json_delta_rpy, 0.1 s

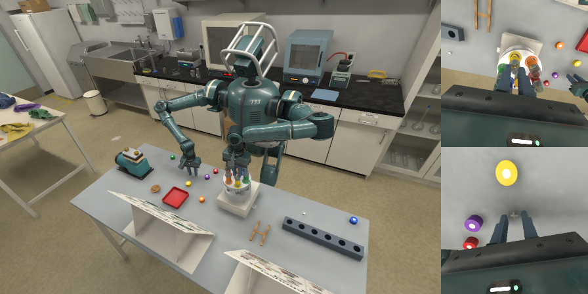R 339 -240 24, 0 0 -100, 28 -96 1, 28. L 423 104 254, 0 1 -100, 0 -100 -1, 15. Base. Camera 1011 416 943, -65 -43 -63, -49 87 -8

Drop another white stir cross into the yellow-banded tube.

{"right": {"position": {"x": 0.1, "y": 0.1, "z": -2.1}}, "left": {"grip": 0.11}}
